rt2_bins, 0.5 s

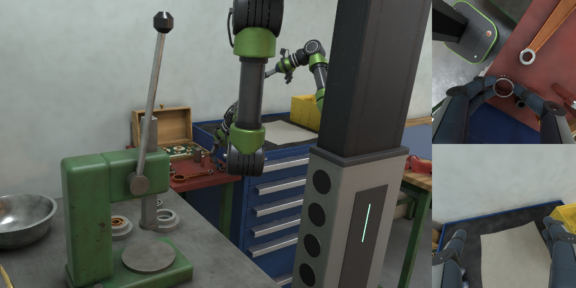R 627 -299 1192, 76 -9 -64, -12 -99 0, 126, tips 0 -75 146, 12 74 147, -12 74 147. L 403 77 918, -3 -2 -100, 86 51 -4, 26, tips 0 23 145, 12 -20 146, -12 -21 146. Base. Camera -764 840 1489, 80 -50 -33, -51 -86 6

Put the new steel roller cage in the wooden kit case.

0 128 128 128 128 128 128 0 128 128 128 128 128 128 128 128 128 139 128 154 128 128 107 232 128 128 128 128 128 128 128 128 128 128 128 128
